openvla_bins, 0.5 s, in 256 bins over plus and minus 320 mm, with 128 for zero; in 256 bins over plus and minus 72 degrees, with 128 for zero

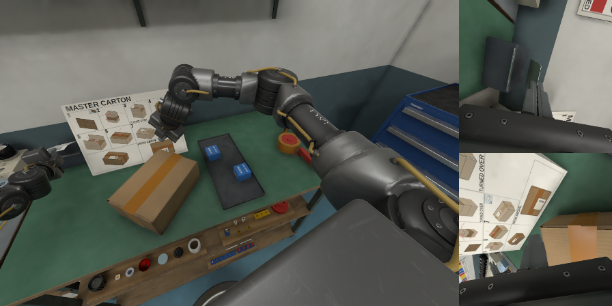R -261 -57 649, -51 36 78, 76 62 21, 0. L -680 -4 645, -48 -46 75, -10 -82 -57, 0. Base. Head -29 45. Camera 597, 0 -70 -71

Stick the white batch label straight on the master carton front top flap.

128 128 128 128 128 128 0 131 131 122 128 128 128 1 128 128 128 128 128
